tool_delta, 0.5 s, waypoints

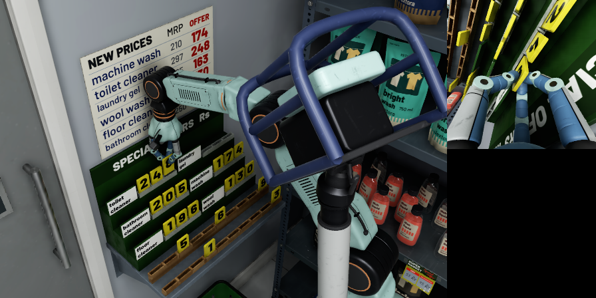R -163 871 1038, -2 100 2, -72 -3 69, 2, tips 0 -12 147, 6 4 146, -6 4 146. Base. Camera 1954, 0 63 78, 100 0 0

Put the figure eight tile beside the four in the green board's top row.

R498500506500500502499t500515492i486488489m513487490 B500500500
